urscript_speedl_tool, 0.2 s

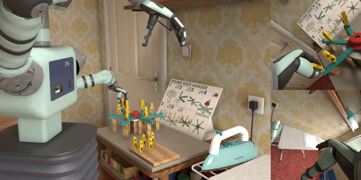R 74 29 760, 0 100 0, 98 0 -20, 81, tips 13 -10 103, 18 89 104, 3 90 105. L -89 416 1618, 0 100 0, -79 0 -62, 7, tips 12 -29 104, 18 -48 106, 4 -49 106. Base. Camera 567, -1 20 98, 100 3 0

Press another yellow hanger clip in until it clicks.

speedl(in_tool([-0.002, -0.002, 0.000, 0.00, 0.00, 0.00]), a=5) # right
rq_move(0) # right
set_thumb([0.000, 0.000, 0.000]) # right
set_index([0.000, 0.000, 0.000]) # right
set_middle([0.000, 0.000, 0.000]) # right
speedl(in_tool([0.001, -0.005, -0.005, 0.00, 0.00, 0.04]), a=5) # left
rq_move(255) # left
set_thumb([0.000, 0.000, 0.000]) # left
set_index([0.000, 0.000, 0.000]) # left
set_middle([-0.001, -0.001, -0.005]) # left
set_base([0.000, 0.000, 0.00])
